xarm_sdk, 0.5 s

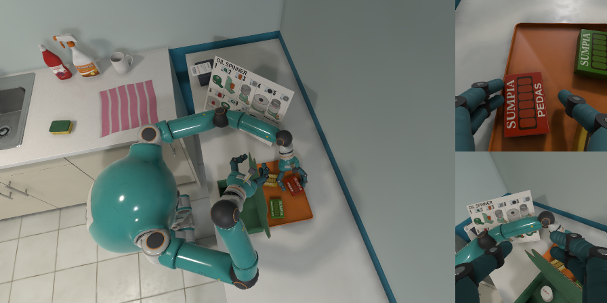R 477 -79 389, 51 73 -46, 73 -65 -22, 48, tips 0 -33 146, 12 32 146, -12 32 147. L 679 -66 34, 11 -63 -77, -99 -5 -10, 70, tips 0 44 145, 12 -43 147, -12 -43 147. Base. Camera 361 -421 1164, 5 46 -89, 98 -19 -4
right.set_servo_cartesian([477.1, -79.0, 389.5, -154.5, -59.5, 25.8])
right.set_gripper_position(324)
right.move_thumb(0.0, -33.1, 145.5)
right.move_index(11.5, 31.9, 146.4)
right.move_middle(-11.5, 32.3, 146.9)
left.set_servo_cartesian([679.0, -65.6, 34.4, -172.4, -39.3, -91.8])
left.set_gripper_position(471)
left.move_thumb(0.0, 43.9, 145.5)
left.move_index(11.5, -42.8, 146.8)
left.move_middle(-11.5, -43.4, 146.9)
base.move(0.0, 0.0, 0.0)

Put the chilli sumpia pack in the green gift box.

right.set_servo_cartesian([477.3, -79.1, 389.4, -154.6, -59.4, 26.0])
right.set_gripper_position(327)
right.move_thumb(0.0, -33.6, 145.5)
right.move_index(11.5, 31.7, 147.2)
right.move_middle(-11.5, 33.1, 146.5)
left.set_servo_cartesian([665.0, -67.8, 25.3, -172.3, -39.3, -91.7])
left.set_gripper_position(470)
left.move_thumb(0.0, 43.6, 145.3)
left.move_index(11.5, -43.4, 146.8)
left.move_middle(-11.5, -43.0, 146.9)
base.move(0.0, -0.2, 0.0)
